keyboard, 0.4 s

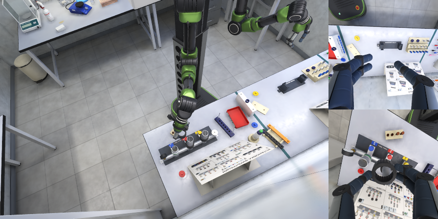R -5 977 381, 1 100 0, 58 -1 82, 48, tips 0 -32 145, 12 32 146, -12 33 146. L 716 832 878, 17 98 -11, 92 -12 36, 48, tips 0 33 145, 12 -32 147, -12 -32 146. Base. Camera 1218, -9 87 48, 99 10 0

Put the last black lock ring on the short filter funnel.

R> a25 f35 s46 x15
